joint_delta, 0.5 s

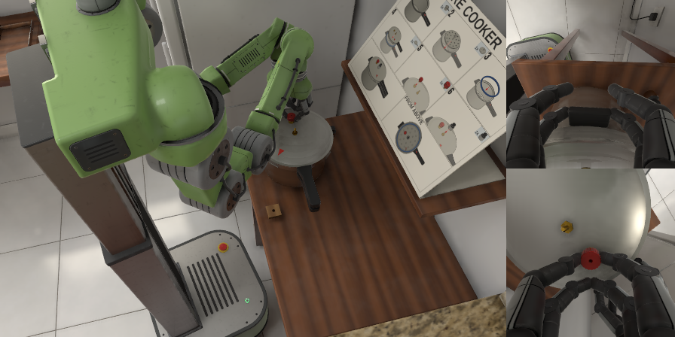R joints -40 10 45 58 119 149 31, 455 111 969, 0 0 -100, -61 80 0, 16, tips 18 -16 146, 18 17 146, -18 5 143, -18 -5 143. L joints 9 -12 52 67 137 144 -73, 465 195 902, -6 -25 -97, 98 -21 0, 43, tips 18 30 147, 18 -30 147, -18 -35 147, -18 34 147. Torso joints 780. Base. Camera 25 -636 1911, 20 54 -82, 91 -42 -5

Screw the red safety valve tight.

R511520444553459550773485t500527486i500462479m500475484r500526483 L500500499501502498501501t500500500i500500499m500542485r500460486 B500500500
